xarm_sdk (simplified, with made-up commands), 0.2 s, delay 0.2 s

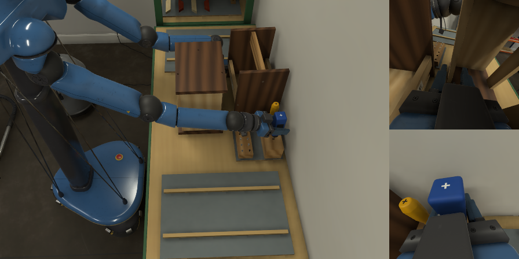R 900 -192 162, 93 14 -35, 15 -99 0, 48. L 659 55 136, 3 -96 -30, -100 -3 0, 36. Base. Camera 526 -1026 1278, 1 59 -80, 100 -2 0
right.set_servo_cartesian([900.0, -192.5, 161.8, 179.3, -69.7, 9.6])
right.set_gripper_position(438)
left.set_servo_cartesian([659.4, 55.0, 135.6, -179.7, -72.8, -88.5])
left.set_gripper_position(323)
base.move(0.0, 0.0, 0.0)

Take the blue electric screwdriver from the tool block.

right.set_servo_cartesian([900.3, -192.6, 170.3, 179.5, -69.7, 9.4])
right.set_gripper_position(351)
left.set_servo_cartesian([659.6, 54.9, 135.5, -179.7, -72.8, -88.5])
base.move(-0.1, 0.1, 0.0)
